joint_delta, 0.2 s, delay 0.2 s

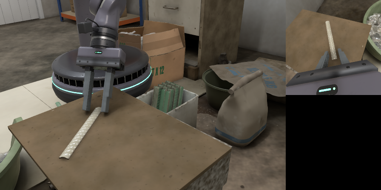R joints 30 115 59 39 -35 3, 433 -306 326, 33 -48 -82, -82 -57 0, 36. Torso joints 27. Camera 935 -593 653, -66 58 -47, 67 74 -4

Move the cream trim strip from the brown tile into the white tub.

R500500500500500500464
